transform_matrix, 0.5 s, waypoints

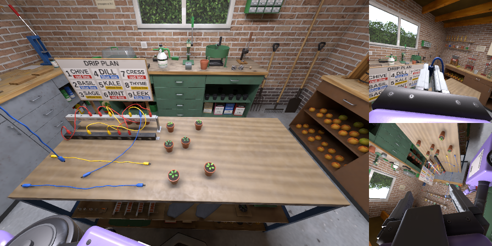R 310 -367 561, 37 78 -51, -89 14 -44, 94. L 283 655 559, 87 -47 17, -48 -88 0, 14. Base. Head 15 42. Camera 131 22 610, 72 19 -67, 26 -97 0
right matrix: 0.268 -0.889 0.372 0.310 -0.612 0.142 0.778 -0.367 -0.744 -0.436 -0.506 0.561; gripper: 0.094
left matrix: -0.151 -0.477 0.866 0.283 0.080 -0.879 -0.470 0.655 0.985 -0.002 0.171 0.559; gripper: 0.014
base: 0.000 0.000 0.000
head: 0.263 0.734

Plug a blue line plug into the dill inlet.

right matrix: 0.268 -0.889 0.372 0.310 -0.612 0.141 0.778 -0.367 -0.744 -0.436 -0.506 0.561
left matrix: -0.144 -0.471 0.870 0.283 0.077 -0.882 -0.465 0.655 0.987 0.000 0.164 0.559; gripper: 0.000
head: 0.258 0.733
